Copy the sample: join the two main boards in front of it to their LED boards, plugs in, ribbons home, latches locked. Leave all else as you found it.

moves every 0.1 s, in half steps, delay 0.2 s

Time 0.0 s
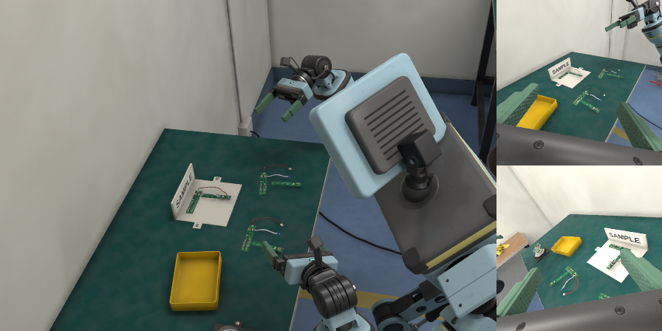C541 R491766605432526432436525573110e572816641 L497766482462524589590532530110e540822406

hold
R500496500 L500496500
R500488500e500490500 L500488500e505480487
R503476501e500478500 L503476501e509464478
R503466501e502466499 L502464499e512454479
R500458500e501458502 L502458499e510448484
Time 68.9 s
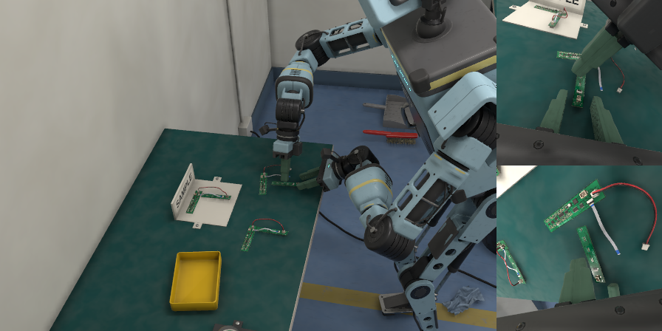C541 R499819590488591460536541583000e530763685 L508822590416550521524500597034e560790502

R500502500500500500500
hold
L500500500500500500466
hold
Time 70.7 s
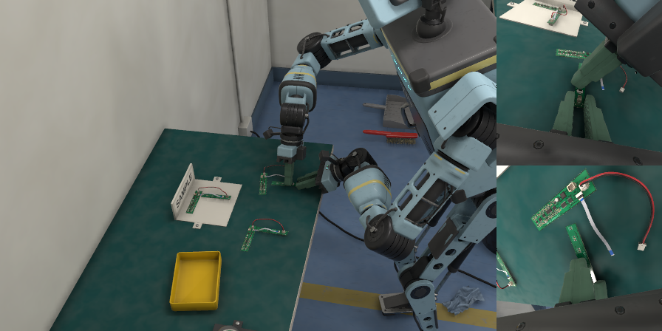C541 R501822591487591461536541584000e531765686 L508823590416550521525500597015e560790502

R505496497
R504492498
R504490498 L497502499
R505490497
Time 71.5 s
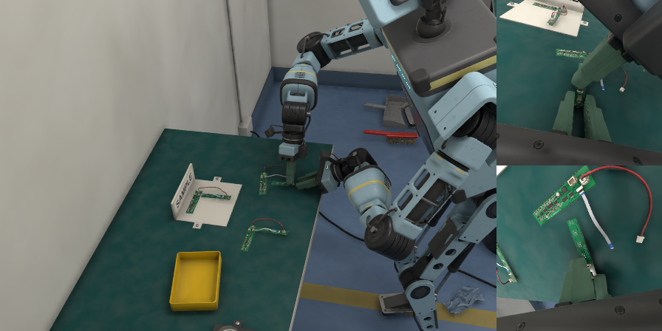C541 R502820591488591461536541584013e531764686 L508823590416550521525500597015e560790502

R493494512508494498500
R494496519516488497500e481476489
R494500521522482496500
R493500521525480497500
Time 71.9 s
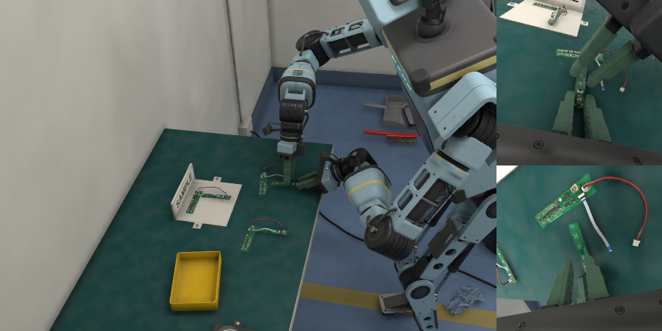C541 R501819593490594466533535588018e529761685 L508823590416550521525500597015e560790502

R495502522525480497500
R495502522525480497500
R496502524527480496500
R496502524527480496500
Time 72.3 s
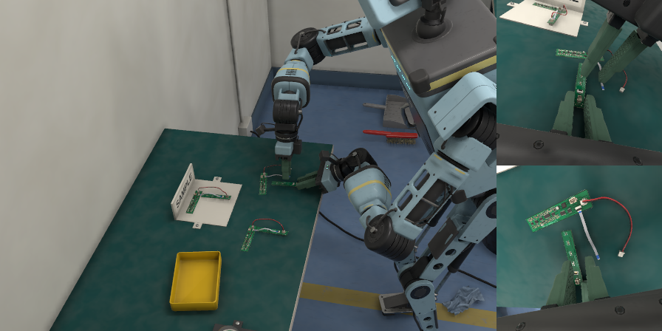C541 R500820598496598483519518597018e525757680 L508823590416550521525500597015e560790502

R496502520522484496500
R498502514516488497500
R499500507
R499500503503498501500
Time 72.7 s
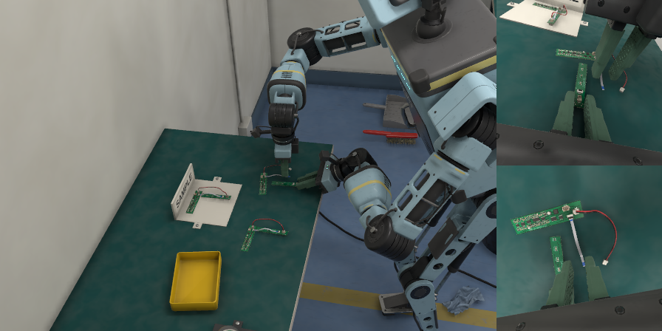C541 R499820602500600500507500600018e522754675 L508823590416550521525500597015e560790502

hold
hold
R500506500 L500500504500494500500
R500514500 L501500511500488500500
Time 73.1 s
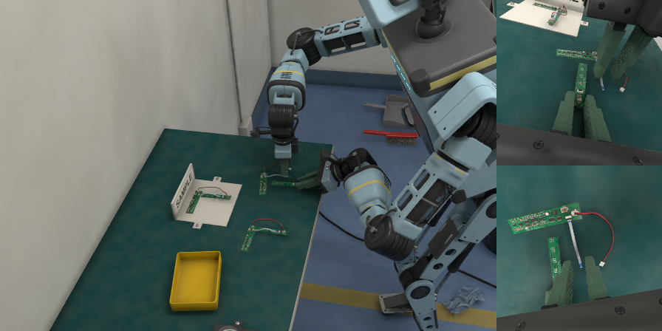C541 R499820602500600500507500600018e522754675 L508823590416550521525500597015e560790502

R500518500 L503500516498480501500
R498518501 L503500516498476501500
R498516501 L503500514498482501500
R500512500 L500502509500490500500
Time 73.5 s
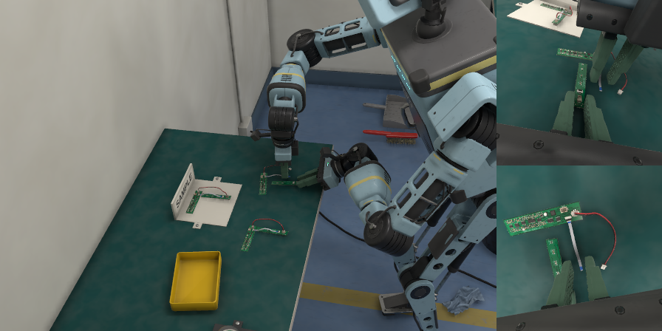C541 R499824602500600500507500600018e522755675 L508823594414550508510501599015e561794511

R500506500
R500504500
hold
hold
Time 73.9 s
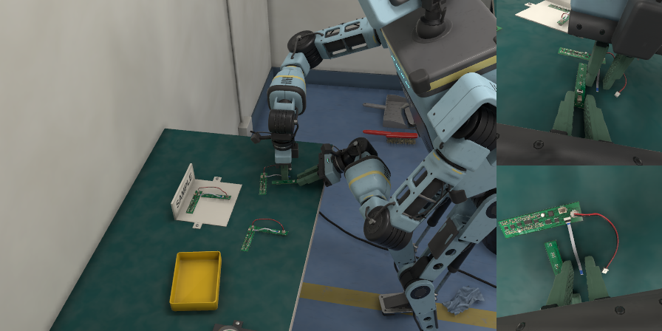C541 R499825602500600500507500600018e522756674 L508823594413549506507501600015e562795514

R500504500
hold
hold
R501502502
R501498502500500500482 L498500501
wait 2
L500498500
hold
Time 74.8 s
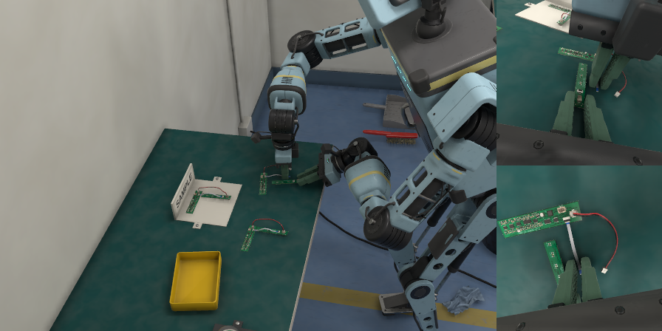C541 R499825602500600500507500600000e522756675 L508823594413550506507501600015e561795514

R500496500
R500494500501500502500
R498490501502500504500
R498490501500500504500
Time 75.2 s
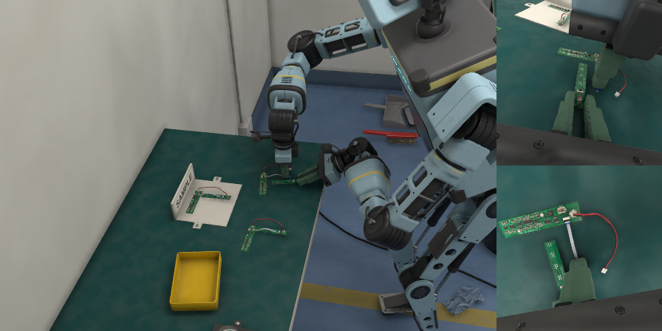C541 R499824602500600500507500600000e522756675 L508823594413550506507501600015e561795514

R500490500
R500492500501500502500
R499496498501500502500
hold
